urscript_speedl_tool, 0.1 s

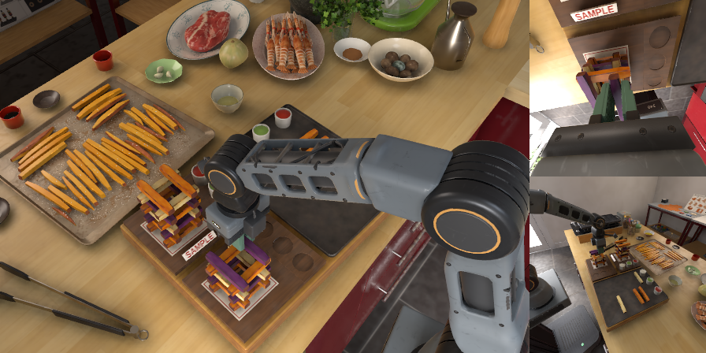R -47 753 477, -1 100 0, 69 1 72, 14. Camera 930, 0 78 63, 100 1 0

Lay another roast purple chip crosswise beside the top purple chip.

speedl(in_tool([0.007, 0.006, 0.057, 0.00, 0.00, 0.00]), a=5)
rq_move(221)
